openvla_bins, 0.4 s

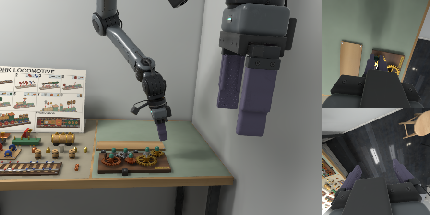R 95 4 371, -7 96 28, 2 28 -96, 94. L 6 111 1150, 17 93 31, 16 29 -94, 14. Base. Camera 514, 7 -96 -28

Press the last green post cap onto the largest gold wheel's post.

128 128 128 128 128 128 255 90 144 73 128 128 128 0 128 128 128
